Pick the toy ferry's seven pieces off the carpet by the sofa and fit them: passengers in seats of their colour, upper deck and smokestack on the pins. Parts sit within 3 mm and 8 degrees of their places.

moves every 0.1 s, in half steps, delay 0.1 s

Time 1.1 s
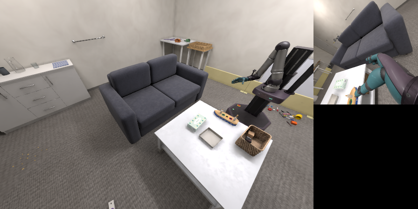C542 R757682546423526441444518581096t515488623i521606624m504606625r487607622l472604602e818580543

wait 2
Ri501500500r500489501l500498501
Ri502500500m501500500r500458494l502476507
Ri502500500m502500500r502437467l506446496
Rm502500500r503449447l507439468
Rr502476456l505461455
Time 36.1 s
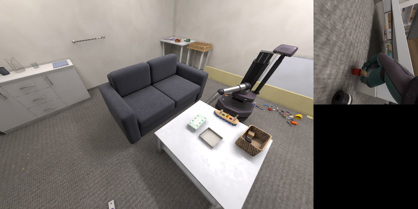C542 R671856536445582484528501404018t515529625i524562626m506562626r490540566l479539560e740741576

Rt501511497r500500497
Rt501510497i499497499l501500497
Ri500496499m500494498r500500497
Rt500510497r500500497l501501497
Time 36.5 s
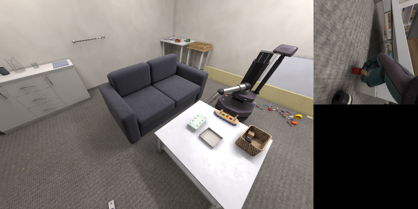C542 R671856536445582484528501404014t516533624i523563625m507561625r490540563l479539557e740741576

hold
Ri499495499r500500497l500500498
Rl500500498
R508490502500502500500t500511497r500501497l500500498
R522474504l500501498
R546450509498504496500m499493497r500501498
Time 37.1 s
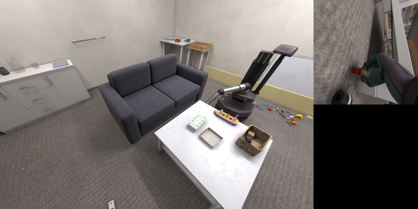C542 R672856536445582484528501404014t515532624i524563625m507561625r490541558l479540553e740739577

R574430512498506494500t501512496r500501498l500501499e487386546
R592414514498508492500l500501499
R600402510500510492500t501514496i499494498m500492497r499501499
R586390500504512496500t501513496r499502499
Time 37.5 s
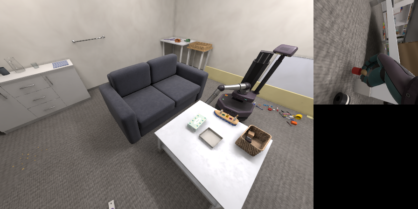C542 R681847538446583485525499403014t516533624i524563625m506561625r490542556l478541551e738724583

R564376487510512502500e523358535
R541368473516512506500m499493497
R523364459520510508500
R519368446520510508500
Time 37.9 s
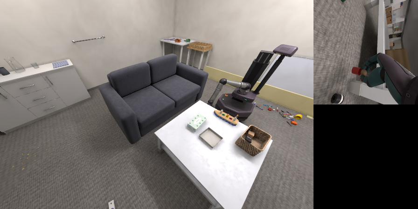C542 R693828537445583493518503402014t516533624i524563625m507560625r490543556l478542551e741701589

R523374435514512504500
R536380427508512500500
R544386423502512496500
R554390421498512494500
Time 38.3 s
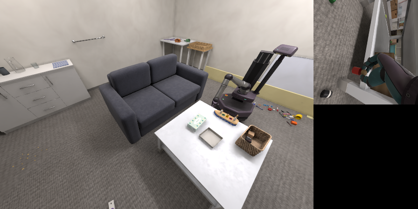C542 R697804526442582504510513401014t516533624i523563625m506560625r490543556l478542551e751676577

R562396421496512490500
R568398422494514488500
R574400424492514486500
R576400426492514486500t499513496
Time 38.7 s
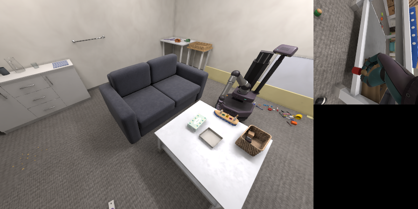C542 R706789515446584506505511401014t516533624i523563625m506560625r490543556l478542551e759665572

R576400428492514486500
R570396428492516486500
R562392427494520486500
R550386427496524488500
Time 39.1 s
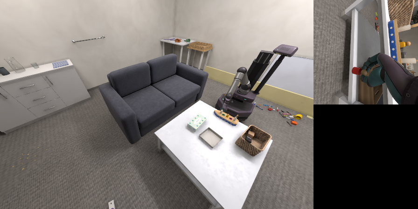C542 R719771501455589507496506400014t515533624i523562625m506560625r490543556l478542551e775651569

R538382425498526492500
R518380420502530496500
R500380420504534500500
R478384417506536504500
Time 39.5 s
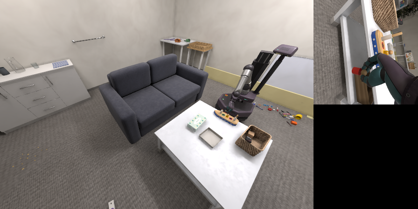C542 R725752489460591513480506402014t515533624i523562625m506560625r490543556l478542551e790644562

R460388419508538508500
R446392419510538512500
R438398417512536514500
R442412407514532518500
